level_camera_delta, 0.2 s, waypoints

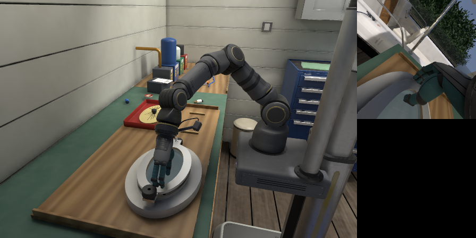R -33 422 520, 0 100 -1, -31 -1 -95, 41, tips 13 11 104, 18 65 105, 3 64 105. Base. Camera 516, 1 42 91, 100 -1 0

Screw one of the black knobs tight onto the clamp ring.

R495502468500500499503t500500500i500501500m501504501 B500500500
